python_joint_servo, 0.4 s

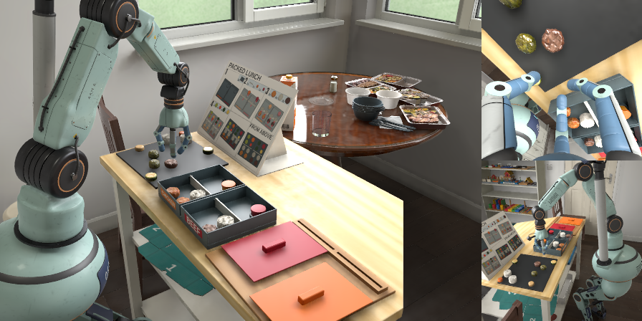R joints -51 20 109 -8 48 96, 257 347 96, -6 -3 -100, 77 -63 -3, 40, tips 0 -46 147, 16 9 146, -16 10 147. Torso joints 205. Base. Camera 196 -1033 752, 18 88 -45, 98 -20 0
arm.servo_j([-0.891, 0.345, 1.903, -0.148, 0.844, 1.676])
arm.gripper.move(0.040)
arm.move_thumb(0.000, -0.046, 0.147)
arm.move_index(0.016, 0.009, 0.146)
arm.move_middle(-0.016, 0.010, 0.147)
torso.move(0.205)
base.move(0.000, 0.000, 0.000)

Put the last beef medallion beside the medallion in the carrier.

arm.servo_j([-0.968, 0.475, 1.813, -0.216, 0.754, 1.838])
arm.move_thumb(0.000, -0.047, 0.147)
